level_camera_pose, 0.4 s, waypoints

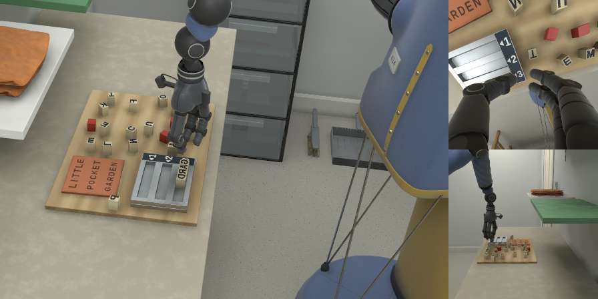R 5 1063 1417, 1 100 0, 46 0 89, 23, tips 0 -24 177, 15 22 178, -15 22 178. Base. Camera 1148, 5 61 79, 100 -9 0
R501766604501600500546500589023t500500500i500500500m500500500 B500500500

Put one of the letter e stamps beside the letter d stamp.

R503766615500600499471501596023i500501500m500499500
